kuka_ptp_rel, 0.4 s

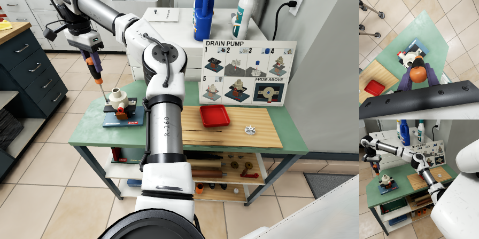R joints 29 107 -83 59 -77 105 -94, 864 30 269, -1 2 -100, 80 61 1, 31. Torso joints 600. Base. Head -24 48. Camera 241 -32 590, 61 -27 -74, -40 -92 0

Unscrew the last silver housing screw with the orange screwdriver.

PTP_REL {A1 -0.90, A2 -1.15, A3 1.97, A4 -0.74, A5 -2.25, A6 1.04, A7 -49.80}
GRIP(21.6)
